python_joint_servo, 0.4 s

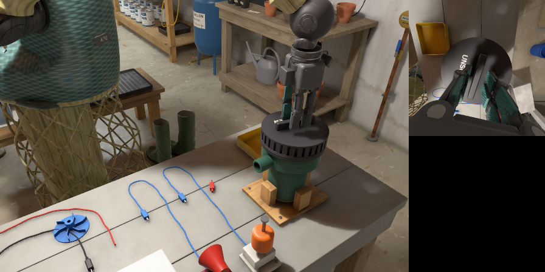R joints 135 -16 1 87 14 -48 140, 830 -57 265, 0 0 -100, 67 -74 0, 32. Torso joints 701. Camera 955 -755 688, -39 72 -57, 89 46 -3
arm.servo_j([2.350, -0.275, 0.014, 1.515, 0.247, -0.830, 2.446])
arm.gripper.move(0.032)
torso.move(0.701)

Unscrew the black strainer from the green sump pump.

arm.servo_j([2.345, -0.276, 0.015, 1.517, 0.247, -0.822, 2.443])
